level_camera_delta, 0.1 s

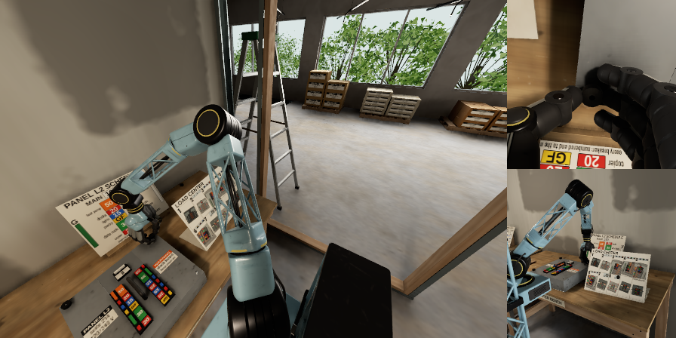R -496 719 496, 0 100 0, -45 0 -90, 20, tips 0 -22 177, 30 15 177, 0 22 179, -30 15 178. Base. Camera 836, 0 56 83, 100 0 0

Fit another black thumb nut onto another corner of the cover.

R500502499500551500485t500506499i500500500m500493498r500500500 B500500500
